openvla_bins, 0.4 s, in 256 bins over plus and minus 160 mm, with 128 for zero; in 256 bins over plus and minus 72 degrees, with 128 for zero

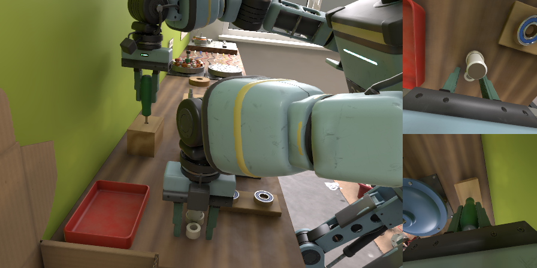R -137 -94 760, -9 91 41, -99 -12 5, 27. L -14 167 533, -11 90 42, 99 11 2, 45. Base. Camera 387, 9 -90 -42

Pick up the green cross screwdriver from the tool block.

128 122 125 128 128 128 0 129 121 125 128 128 128 104 128 128 128
